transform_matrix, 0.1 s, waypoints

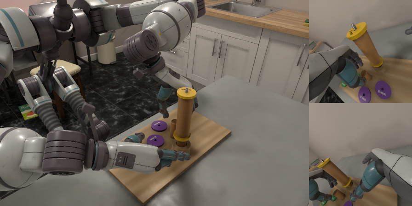R 847 -140 954, -15 87 -46, 98 18 1, 84, tips 22 -13 152, 21 129 153, 8 54 93. L 760 30 931, -1 0 -100, -77 -64 0, 42, tips 21 -26 153, 33 -89 154, 9 -89 154. Camera 1158 -514 1411, -56 62 -55, 73 68 2
right matrix: -0.087 0.984 -0.153 0.847 0.452 0.175 0.875 -0.140 0.888 0.007 -0.460 0.954; gripper: 0.084; thumb: 0.022 -0.013 0.152; index: 0.021 0.129 0.153; middle: 0.008 0.054 0.093
left matrix: 0.642 -0.767 -0.006 0.760 -0.767 -0.642 0.003 0.030 -0.006 0.002 -1.000 0.931; gripper: 0.042; thumb: 0.021 -0.026 0.153; index: 0.033 -0.089 0.154; middle: 0.009 -0.089 0.154

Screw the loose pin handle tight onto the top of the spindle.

right matrix: -0.087 0.984 -0.153 0.847 0.452 0.175 0.875 -0.140 0.888 0.007 -0.460 0.955; gripper: 0.070; thumb: 0.022 -0.003 0.153; index: 0.021 0.117 0.154; middle: 0.008 0.055 0.092
left matrix: 0.643 -0.765 -0.007 0.760 -0.765 -0.643 0.001 0.030 -0.005 0.005 -1.000 0.901; thumb: 0.022 -0.026 0.153; middle: 0.009 -0.088 0.154
